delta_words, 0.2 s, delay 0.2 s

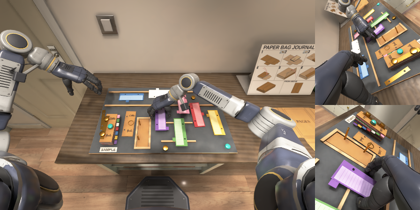R 15 562 333, 0 99 -11, -100 0 -2, 64, tips 15 8 124, 24 86 125, 6 86 125, -10 40 66, -22 39 60. L -312 413 365, 0 100 0, -100 0 -9, 96, tips 15 12 123, 21 -106 124, 4 -106 125, -13 -107 122, -28 -104 102. Base. Head 0 54. Camera 1479, 0 81 58, 100 0 0

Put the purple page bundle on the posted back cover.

R down 3 near 1 tipaway 0 close 17t500511500i500489500m501490500r500500500l500500499 L tipaway 0 B500500500
